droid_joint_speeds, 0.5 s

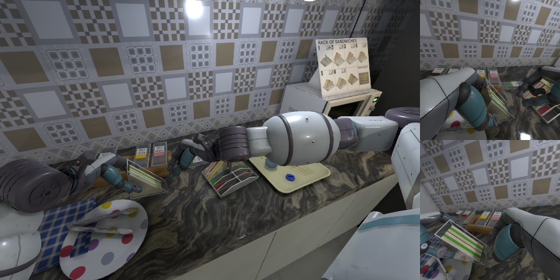R joints 88 77 -80 136 39 -43 109, 595 -178 178, 17 66 -73, 96 -27 -1, 0, tips 21 43 153, 24 72 154, 8 54 93. L joints 58 27 -37 122 49 -78 60, 622 -63 176, -15 -59 -80, -98 21 2, 51, tips 22 -22 153, 30 -94 155, 6 -94 154. Torso joints 499. Base. Head -34 35. Camera 176 -49 595, 68 -46 -57, -56 -83 0

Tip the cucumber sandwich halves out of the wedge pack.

[-0.01, 0.00, 0.00, -0.01, 0.00, 0.02, 0.00, 1.00, 0.000, 0.000, 0.000, 0.000, 0.000, 0.000, 0.000, 0.000, 0.000, 0.45, -0.13, -0.28, -0.01, -0.17, -0.60, 0.05, 0.69, 0.000, 0.000, 0.000, 0.000, 0.000, 0.000, 0.000, 0.000, 0.000, 0.000, 0.000, 0.000, 0.000, 0.00, 0.00]
